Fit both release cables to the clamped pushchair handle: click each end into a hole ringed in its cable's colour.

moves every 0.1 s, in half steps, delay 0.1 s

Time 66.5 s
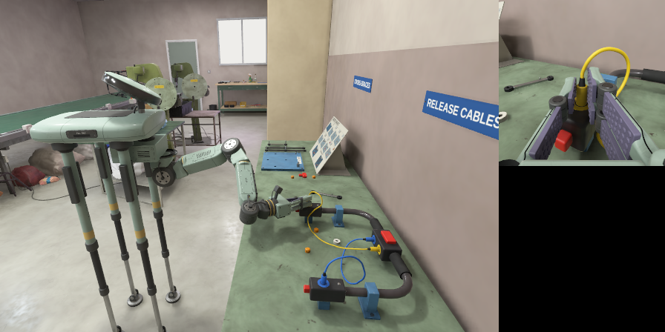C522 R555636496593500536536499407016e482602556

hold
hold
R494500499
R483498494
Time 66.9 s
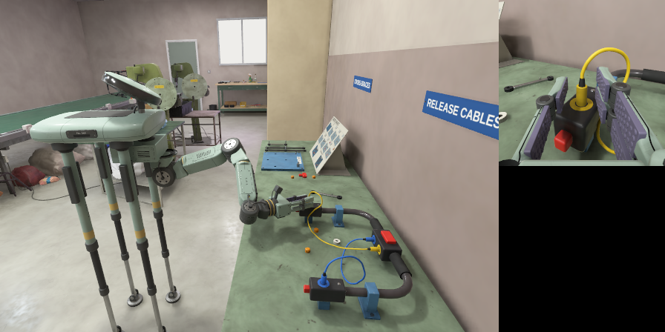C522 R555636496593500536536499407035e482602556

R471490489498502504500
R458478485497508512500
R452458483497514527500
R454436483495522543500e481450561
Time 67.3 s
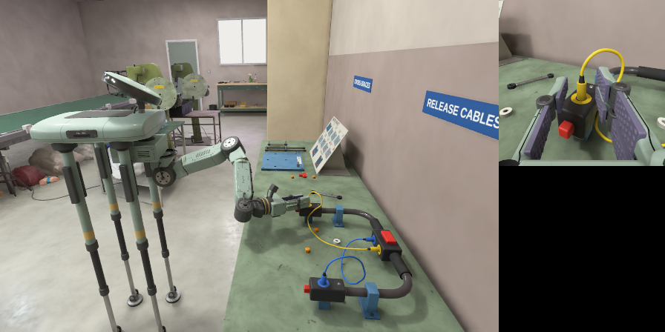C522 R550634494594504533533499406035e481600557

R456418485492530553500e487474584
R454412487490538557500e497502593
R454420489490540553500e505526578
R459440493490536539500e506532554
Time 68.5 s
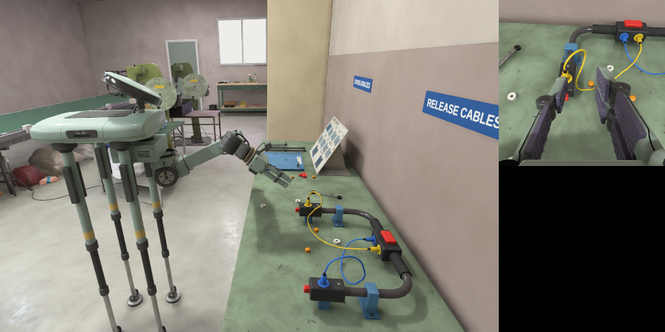C522 R533610489582557493493498400035e479598581

hold
hold
hold
hold
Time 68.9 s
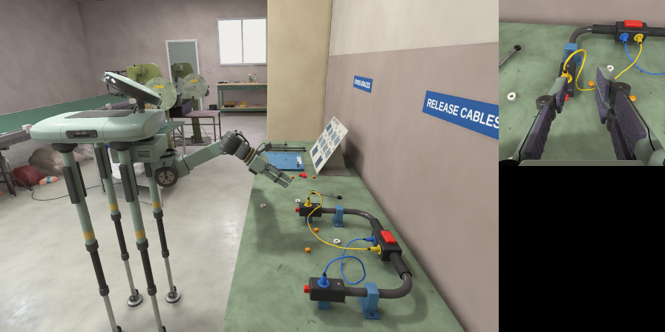C522 R533610489582557493493498400035e479598581

hold
hold
hold
hold
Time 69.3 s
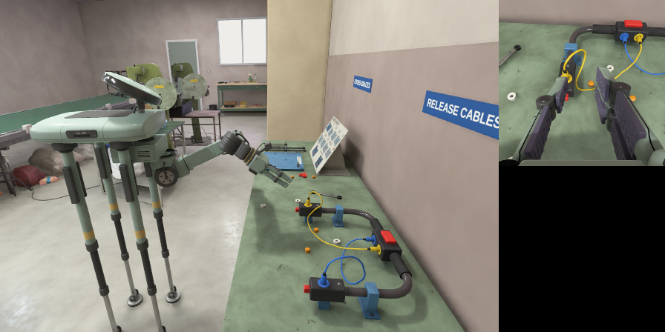C522 R533610489582557493493498400035e479598581

done
